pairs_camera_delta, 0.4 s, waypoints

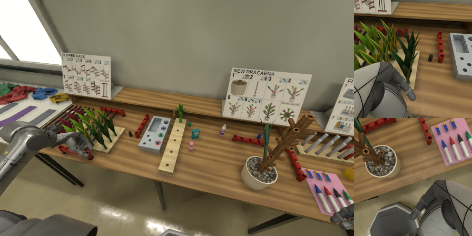R 436 274 353, -81 53 25, 47 33 82, 14, tips 15 29 134, 16 72 136, 7 47 80, -11 44 71. L -415 155 624, 51 75 43, 21 38 -90, 18, tips 15 -27 134, 17 -75 135, 7 -47 80, -11 -43 71. Base. Camera 712, 0 -73 -69

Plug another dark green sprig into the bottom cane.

R: rotation rx=+0.0 ry=-0.1 rz=+0.0 grip=+1 thumb thumb_x=+0 thumb_y=+0 thumb_z=+0 index index_x=+0 index_y=+0 index_z=+0 middle middle_x=+0 middle_y=+0 middle_z=+0 ring ring_x=+0 ring_y=+0 ring_z=+0 | L: position x=-25 y=-4 z=+54 rotation rx=+7.5 ry=-19.7 rz=-12.9 grip=-6 thumb thumb_x=+1 thumb_y=-2 thumb_z=+0 index index_x=+0 index_y=+3 index_z=+0 middle middle_x=+0 middle_y=+0 middle_z=+1 ring ring_x=+1 ring_y=+0 ring_z=+0 | base forward=+0 left=+0 turn_left=+0.0
